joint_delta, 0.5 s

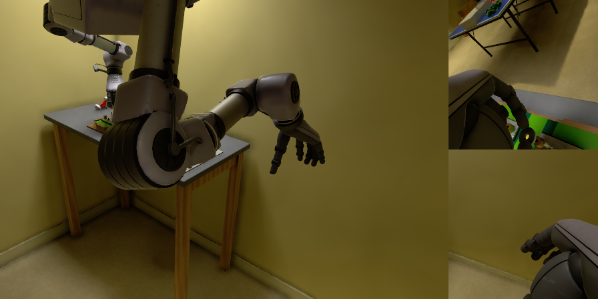R joints -36 30 139 9 -65 24, 306 -330 1006, 0 0 -100, 100 0 0, 96, tips 15 -12 123, 26 105 124, 5 106 125, -16 106 122, -40 102 103. L joints -17 61 75 95 -91 -134, 207 578 900, 1 0 -100, 40 92 0, 7, tips 15 -29 108, 22 -58 110, 5 -44 64, -12 -42 57, -28 -40 52. Torso joints 764. Base. Camera -270 -727 1348, 60 68 -43, 77 -63 8

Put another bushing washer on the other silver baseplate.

R500501500500500501500 L562438431416460458493t501495498i500504498m500500500r500500500l500500500 B500500500
